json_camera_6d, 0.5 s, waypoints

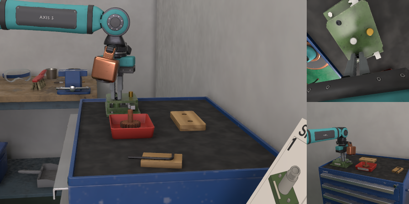R -114 -21 1223, -1 97 23, 100 3 -9, 9. Camera 1277, 1 -97 -23
{"arm": {"position": [-0.114, -0.021, 1.223], "rotation": [0.094, -0.226, 0.970, 0.996, 0.032, -0.089], "gripper": 0.009}}

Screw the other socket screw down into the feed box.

{"arm": {"position": [-0.113, -0.021, 1.224], "rotation": [0.940, -0.063, 0.334, 0.340, 0.215, -0.916], "gripper": 0.000}}
